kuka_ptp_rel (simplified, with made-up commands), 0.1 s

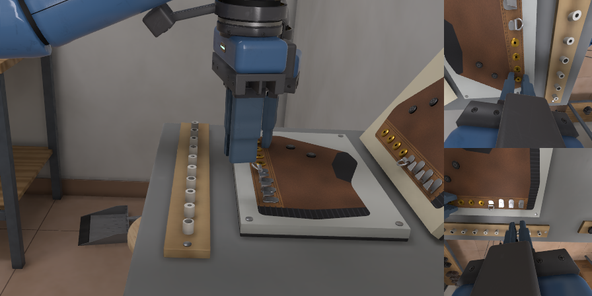R joints 1 13 100 0 -113 -1, 502 -224 59, 0 0 -100, 0 -100 0, 9. L joints -31 39 50 0 -89 -87, 573 -75 12, 0 0 -100, -89 47 0, 18. Torso joints 842. Base. Camera 350 -703 266, 25 89 -38, 97 -24 5

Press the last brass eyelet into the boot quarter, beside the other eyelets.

R: PTP_REL {A1 0.03, A2 0.06, A3 -0.13, A4 0.01, A5 0.04, A6 -0.02}
R: GRIP(9.8)
L: PTP_REL {A1 0.02, A2 0.14, A3 -0.26, A4 0.00, A5 0.10, A6 -0.02}
L: GRIP(0.0)
